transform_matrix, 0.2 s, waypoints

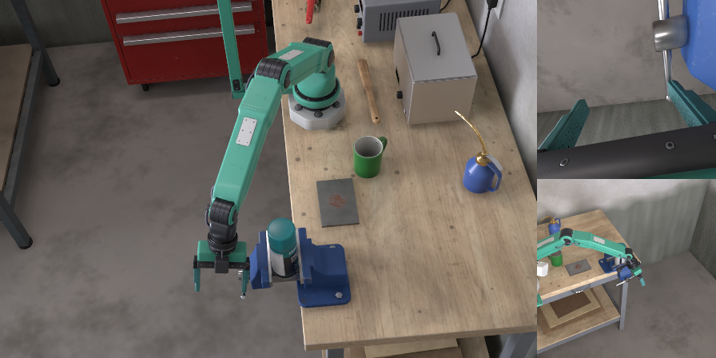R 619 -291 86, 33 -15 -93, 5 99 -15, 100. Camera 1437 -114 1564, -61 -2 -80, 6 100 -7
matrix: -0.944 0.046 0.326 0.619 -0.005 0.988 -0.153 -0.291 -0.329 -0.146 -0.933 0.086; gripper: 0.100

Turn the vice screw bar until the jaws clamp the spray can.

matrix: -0.936 0.058 0.347 0.608 -0.001 0.986 -0.166 -0.292 -0.352 -0.156 -0.923 0.117
